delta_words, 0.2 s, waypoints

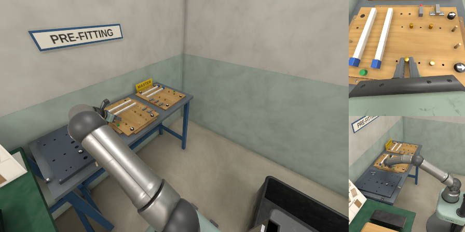R -383 584 688, 34 71 62, 87 0 -49, 10. Base. Camera 609, 0 63 77, 100 0 0

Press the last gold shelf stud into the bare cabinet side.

R right 1 down 8 tipnear 1 close 10 B500500500
